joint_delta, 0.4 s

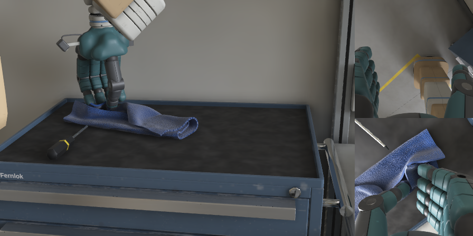R joints 29 46 59 41 -95 -8, 529 -581 56, 0 -1 -100, 100 -9 0, 15, tips 0 -23 180, 43 18 183, 14 18 183, -14 18 183, -43 18 183. L joints 49 13 57 15 -105 97, 653 241 98, 0 0 -100, 0 -100 0, 156, tips 0 97 180, 43 -93 183, 14 -93 183, -14 -93 183, -43 -93 183. Torso joints 728. Camera -586 -41 407, 79 -53 -32, -57 -82 -3

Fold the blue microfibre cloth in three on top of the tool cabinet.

R494499512502496507487t500507500i500492500m500492500r500492500l500492500
